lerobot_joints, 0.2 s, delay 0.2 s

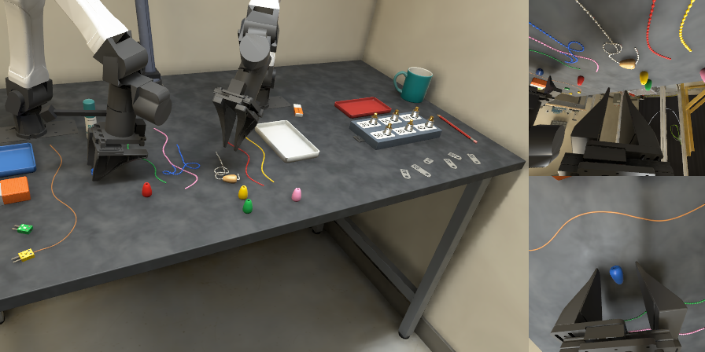R joints 38 8 122 55 98 -51, 280 -201 20, 1 -16 -99, -100 2 -1, 58. L joints 33 -1 121 20 78 -15, 364 72 82, 40 -52 -76, 79 61 0, 23. Camera 1101 -306 582, -69 44 -57, 46 88 12
{"right_j1.pos": 37.7, "right_j2.pos": 8.5, "right_j3.pos": 121.5, "right_j4.pos": 55.5, "right_j5.pos": 97.6, "right_j6.pos": -50.6, "right_grip.pos": 77, "left_j1.pos": 33.0, "left_j2.pos": -0.8, "left_j3.pos": 121.2, "left_j4.pos": 20.3, "left_j5.pos": 77.6, "left_j6.pos": -14.8, "left_grip.pos": 30}

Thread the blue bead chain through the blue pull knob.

{"right_j1.pos": 45.3, "right_j2.pos": 21.4, "right_j3.pos": 112.9, "right_j4.pos": 64.9, "right_j5.pos": 108.4, "right_j6.pos": -40.5, "right_grip.pos": 77, "left_j1.pos": 33.0, "left_j2.pos": -0.8, "left_j3.pos": 121.2, "left_j4.pos": 20.3, "left_j5.pos": 77.6, "left_j6.pos": -14.8, "left_grip.pos": 30}
